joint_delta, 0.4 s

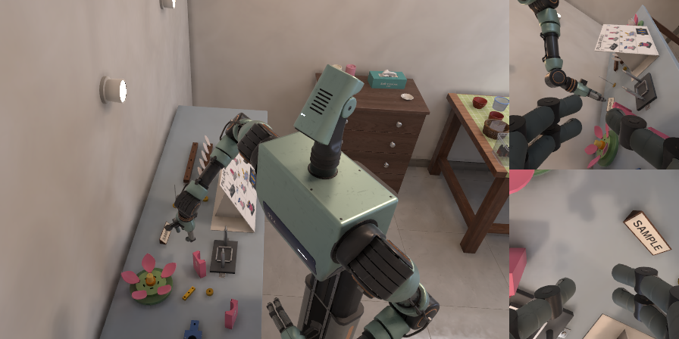R joints -45 56 109 26 -65 109, 207 -516 934, -2 -30 -95, 15 -94 30, 31, tips 0 -25 145, 12 24 147, -12 23 146. L joints -42 2 115 85 -96 -79, 139 13 1097, -15 -99 -8, -45 14 -88, 20, tips 0 19 145, 12 -18 147, -12 -18 146. Torso joints 945. Base. Camera 600 551 2192, -42 -64 -64, -86 51 5

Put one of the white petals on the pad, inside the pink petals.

R473530493523501439501t500500500i500500500m500500500 L500500500500500500501t500499500i500500500m500500500 B500500500
